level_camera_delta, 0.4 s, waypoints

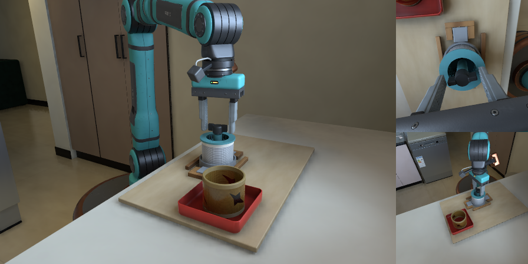R 43 209 650, 0 100 0, -93 0 38, 56. Camera 321, -1 32 95, 100 2 0

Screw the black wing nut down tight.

R500500500500497500481
